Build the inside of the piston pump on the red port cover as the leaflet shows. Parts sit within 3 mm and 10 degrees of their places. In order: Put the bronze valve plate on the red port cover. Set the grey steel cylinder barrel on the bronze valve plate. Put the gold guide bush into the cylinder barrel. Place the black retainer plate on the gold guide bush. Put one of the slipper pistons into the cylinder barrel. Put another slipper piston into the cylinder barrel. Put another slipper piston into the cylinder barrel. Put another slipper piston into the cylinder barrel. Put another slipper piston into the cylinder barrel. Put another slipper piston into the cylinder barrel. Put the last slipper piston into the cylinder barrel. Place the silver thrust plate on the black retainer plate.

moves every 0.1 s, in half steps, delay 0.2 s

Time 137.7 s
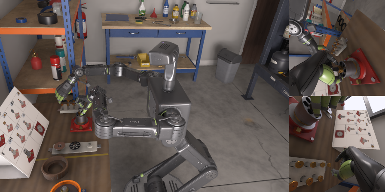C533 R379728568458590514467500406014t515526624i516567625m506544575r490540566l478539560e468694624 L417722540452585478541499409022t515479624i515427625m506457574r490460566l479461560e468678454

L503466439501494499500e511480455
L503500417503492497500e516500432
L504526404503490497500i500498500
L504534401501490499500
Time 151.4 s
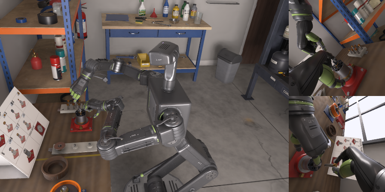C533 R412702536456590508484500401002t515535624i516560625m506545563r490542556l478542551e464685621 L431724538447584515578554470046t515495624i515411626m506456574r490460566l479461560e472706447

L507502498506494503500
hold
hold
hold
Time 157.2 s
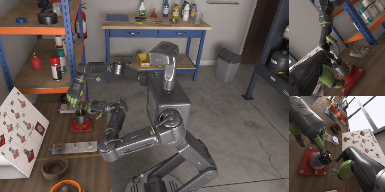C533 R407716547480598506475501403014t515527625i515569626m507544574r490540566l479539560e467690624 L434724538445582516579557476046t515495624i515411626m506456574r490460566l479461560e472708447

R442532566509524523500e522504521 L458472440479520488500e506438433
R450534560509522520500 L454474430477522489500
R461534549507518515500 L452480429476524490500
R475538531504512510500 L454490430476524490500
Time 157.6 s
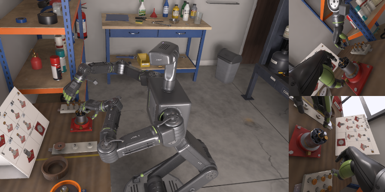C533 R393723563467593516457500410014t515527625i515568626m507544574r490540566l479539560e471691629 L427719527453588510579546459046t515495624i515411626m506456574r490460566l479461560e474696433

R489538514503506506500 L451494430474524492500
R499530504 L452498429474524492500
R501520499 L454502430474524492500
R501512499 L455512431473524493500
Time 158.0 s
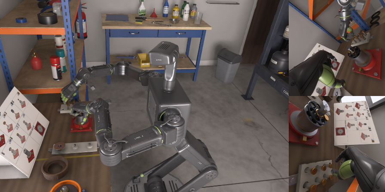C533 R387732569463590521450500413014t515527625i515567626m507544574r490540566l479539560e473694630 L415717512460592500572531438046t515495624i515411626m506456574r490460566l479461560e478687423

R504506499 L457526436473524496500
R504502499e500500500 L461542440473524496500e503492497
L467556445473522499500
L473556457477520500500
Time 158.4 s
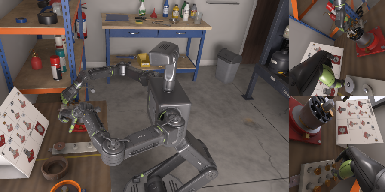C533 R387735569462590521450500413014t515527625i515567626m507544574r490540566l479539560e473695630 L405722497463592488560514421046t515495624i515411626m506456574r490460566l479461560e480683420

L481548468483516500500
L491528480489510500500
L498510490
L501500499499500501500
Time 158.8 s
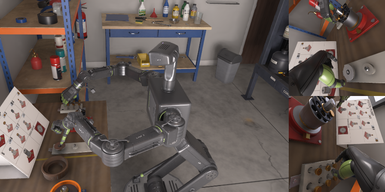C533 R387735569463590521450500413014t515527625i515567626m507544574r490540566l479539560e473695630 L399733488462590479549501413046t515495624i515411626m506456574r490460566l479461560e480686421

L503498500
hold
hold
hold
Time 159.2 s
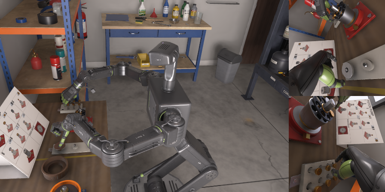C533 R387735569463590521450500413014t515527625i515567626m507544574r490540566l479539560e473695630 L399734487461590478548500412046t515495624i515411626m506456574r490460566l479461560e480686421

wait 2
R500498500
Rt500506500i500493500
hold
R501498499t500506500i501493500
Rt500505500i501493500
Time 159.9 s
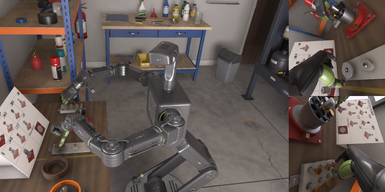C533 R387735569463590521450500413007t515531625i515563626m507544574r490540566l479539560e473695630 L399734487461590478548500412046t515495624i515411626m506456574r490460566l479461560e480686421

Rt500502499i500496499
Rt501508498i501491497m500500499r500500499l500500499
Rt502514495i503486494m500500497r500500497l500500497
Rt502519493i503483493l501500497
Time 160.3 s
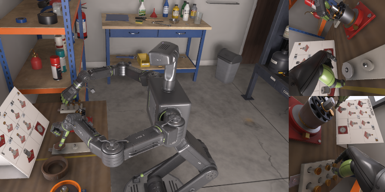C533 R387735569463590521450500413004t515532625i516559626m507544574r490540566l479539560e473695630 L399734487461589478548500412046t515495624i515411626m506456574r490460566l479461560e480686421

Rm500500497r500500497
R503496497t501513496i501488496m500500497r500500497l501501497
Rt501508498i501492498m500500497
Rm500500497r500500497
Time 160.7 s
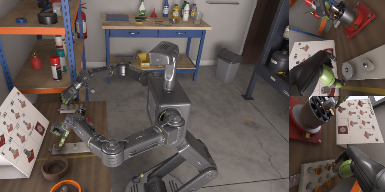C533 R387735569463590521450500413003t515533624i516559625m507544570r490540562l480539556e473695630 L399734487461590478548500412046t515495624i515411626m506456574r490460566l479461560e480686421

Rm500500497r500500497l500500498
R501494499m500500497l500500498
R501480499
R501462499m500500497r499501498l500501499
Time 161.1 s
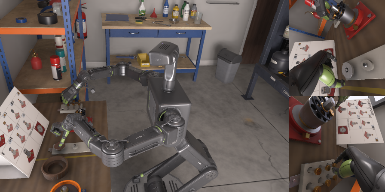C533 R387735569463590521450500413003t515533624i516559626m507544567r491540559l479540553e473695630 L399734487461589478548500412046t515495624i515411626m506456574r490460566l479461560e480686421

R504442499
R504424496
R511412489499504499500
R522408477499512499500r500502499l500501499
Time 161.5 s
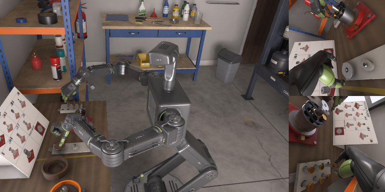C533 R387723569462590521451500413004t515533624i516559626m507544564r490541557l479541552e472692629 L399734487461589478548500412046t515495624i515411626m506456574r490460566l479461560e480686421

R540418458500524500500
R559434443501534501500
R570450431501536501500t502509497i502491497m500501500e473470471
R573466428500538500500t502511497i502489496e464470457
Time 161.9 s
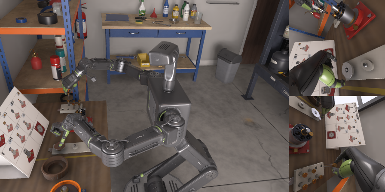C533 R396706561467590527437500422004t515533624i516559626m507544564r490543557l478542551e468685626 L399734487461589478548500412046t515495624i515411626m506456574r490460566l479461560e480686421

R574480427499536499500t502513496i502487495m500501499e460476447
R571492430500534500500t501515496i502486495r500500499e458480440
R557494444500526500500t501517495i502485495
R542498460500518500500t502518494i503483494
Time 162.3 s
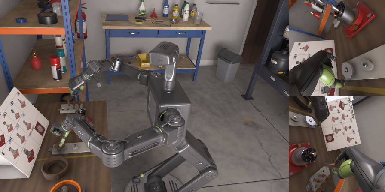C533 R412702546475590535419500442004t515533624i516559625m507545563r490543556l478542551e460680615 L399734487461590478548500412046t515495624i515411626m506456574r490460566l479461560e479686421

R524500481500510500500
R508500494t502512496i502487495
Rt502510497i502489496
Rt501507498i501492497
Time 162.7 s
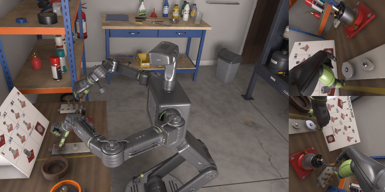C533 R417702541478590537414499449003t515534624i516559626m507545563r490543556l478542551e457678610 L399734487461590478548500412046t515495624i515411626m506456574r490460566l479461560e479686421

Rt501508498i501492498
hold
Rm499500501
hold
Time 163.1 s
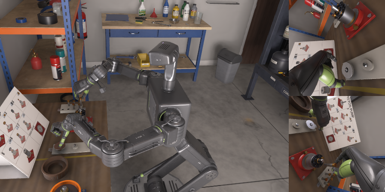C533 R417702541478590537414500449004t515533624i516559626m507545563r490543556l478542551e457678609 L399734487461590478548500412046t515495624i515411626m506456574r490460566l479461560e480686421

hold
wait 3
R501516501499500501500
R501534504
R501534504499500501500
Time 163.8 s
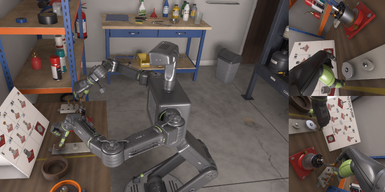C533 R417702541478590537414499449004t515533624i516559626m506545564r490543556l478542551e457679610 L399734487461590478548500412046t515495624i515411626m506456574r490460566l479461560e480686421

R500524503
R501520501
R503518500
R503518497
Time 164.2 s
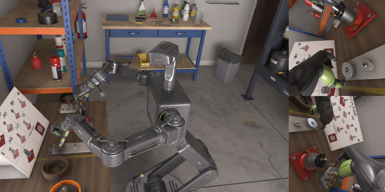C533 R417710542477590536414498449004t515533624i516559626m506545564r490543556l478542551e458683612 L399734487461590478548500412046t515495624i515411626m506456574r490460566l479461560e480686421

R501518499
R503516500
R503514500
R503510500
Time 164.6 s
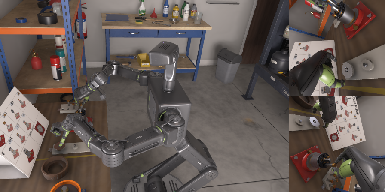C533 R417714542477590536414498449004t515533624i516559626m506545564r490543556l478542551e458686612 L399734487461590478548500412046t515495624i515411626m506456574r490460566l479461560e480686421

R503506500t501509498i502490497
Rt501511497i502488496
Rt501512496i502487495m500500499
Rt502514496i502485495
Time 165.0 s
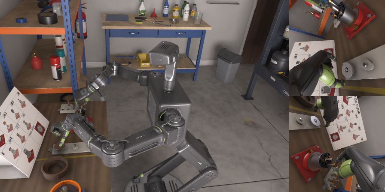C533 R417716542477590536414498449004t515533624i516559626m506545564r490543556l478542551e458686612 L399734487461589478548500412046t515495624i515411626m506456574r490460566l479461560e479686421

Rt502515495
Rt500503499i500497499
Rt500499500i500502500m500500502r500499502l500499501
R501498499t500496501i499505501m500498506r500497503l501499504
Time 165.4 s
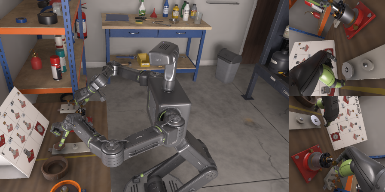C533 R417716542477590536414499449000t515541622i517551623m506545563r490543556l478542551e458686613 L399734487461590478548500412046t515495624i515411626m506456574r490460566l479461560e479686421

Rt500490502i498511502m500499505r500498506l500499503
Rt500489502i498512502m500499507r500499504l500499505
Rt500490501m500500505r500500503
Rt500495500m500500505r500500502l500500503
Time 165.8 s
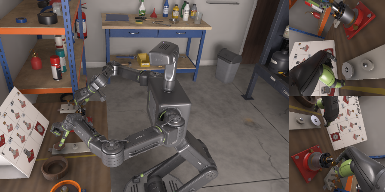C533 R417716542477590536414498449002t515534624i516558625m506544568r490540560l478540554e458687613 L399734487461590478548500412046t515495624i515411626m506456574r490460566l479461560e480686421

Ri500502500r500500502
Rm500500502r500500502l500500502
Rr500500502
Ri500501500r500500502
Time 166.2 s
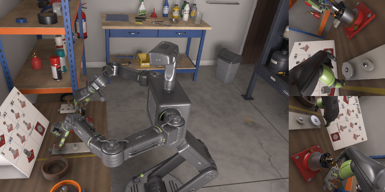C533 R417716542477590536414498449012t515527624i515565626m506544574r490540564l478540559e458687613 L399734487461590478548500412046t515495624i515411626m506456574r490460566l479461560e480686421

R503494500r500500502l501499501
R503480500
R506466500497500500500
R514470505487500493500
R520482514479500485500
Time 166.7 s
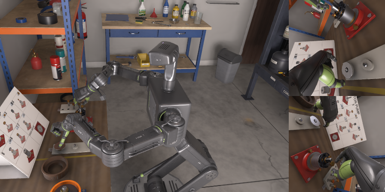C533 R417713542477591535414498449012t515527624i515566626m506544574r490540566l479539560e458685613 L399734487461590478548500412046t515495624i515411626m506456574r490460566l479461560e480686421

R519492515473500482500
R513498513473500482500
R506506508473500482500e526510534
R501512504476500485500
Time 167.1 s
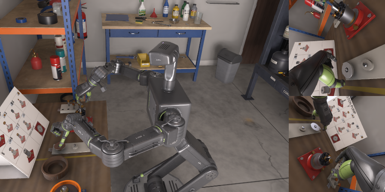C533 R421711545489598517414500449012t515527624i515566626m506544574r490540566l479539560e463687620 L399734487461589478548500412046t515495624i515411626m506456574r490460566l479461560e480686421

R501518501486500492500
R503524500
R504528499
R504526499
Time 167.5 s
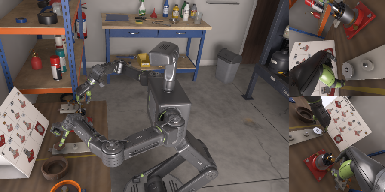C533 R421715545497600506414500449012t515527624i515566626m506544574r490540566l479539560e467689625 L399734487461590478548500412046t515495624i515411626m506456574r490460566l479461560e480686421

R501526499
R503526497
R504516496
hold
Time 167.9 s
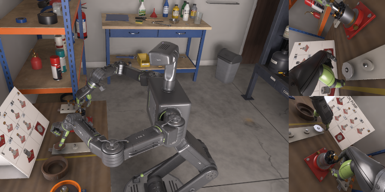C533 R421721545496600506413499450013t515527624i515567626m506544574r490540566l479539560e468692625 L399734488461589478548500412046t515495624i515411626m506456574r490460566l479461560e479686421

hold
R504492499i500499499
R503482500
R501468499i501498499
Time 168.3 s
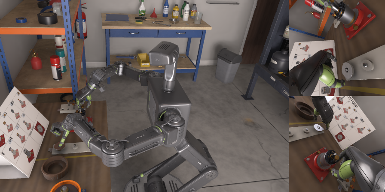C533 R421721545496600506414500450013t515527624i515567626m506544574r490540566l479539560e468692626 L399734487461589478548500412046t515495624i515411626m506456574r490460566l479461560e480686421

R503462497
R503468497
R503480497i499501501
R501488499
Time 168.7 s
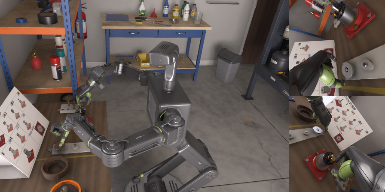C533 R421715545496600506414500449012t515527624i516565625m506544574r490540566l479539560e467689625 L399734487461589478548500412046t515495624i515411626m506456574r490460566l479461560e480686421

R501490499
hold
hold
R503498500
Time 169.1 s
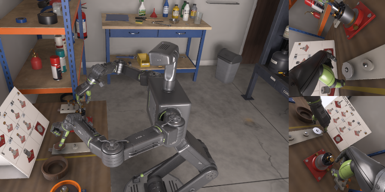C533 R421713545496600506414500449013t515527624i515566626m506544574r490540566l479539560e467689624 L399734487461590478548500412046t515495624i515411626m506456574r490460566l479461560e480686421

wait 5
R503490494503500503500
R503484491509502506500
R504486487513504510500
R505494486514504511500
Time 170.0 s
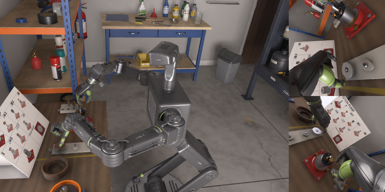C533 R421712545494599509413500450013t515527624i515566626m506544574r490540566l479539560e465688623 L399734487461589478548500412046t515495624i515411626m506456574r490460566l479461560e479686421

R504498487516504510500
R503498489516504510500
R504498487514504511500
R504498487514504511500
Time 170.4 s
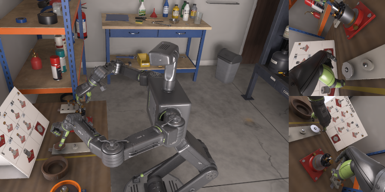C533 R421711542487597520412498453013t515527624i515566626m506544574r490540566l479539560e461686617 L399734487461590478548500412046t515495624i515411626m506456574r490460566l479461560e479686421

R504498487516504510500e481486473
R504498487516504510500
R504498487514504511500
R504500487513502510500
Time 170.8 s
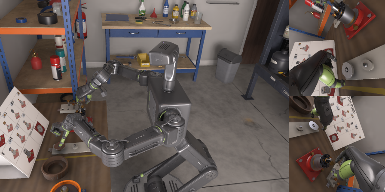C533 R421711540480593532411496455013t515527624i515566626m506544574r490540566l479539560e457683611 L399734487461589478548500412046t515495624i515411626m506456574r490460566l479461560e479686421

R503500489513504510500
R503500489514504511500
R503502491514502508500e490486476
R503506494509502506500e494486486
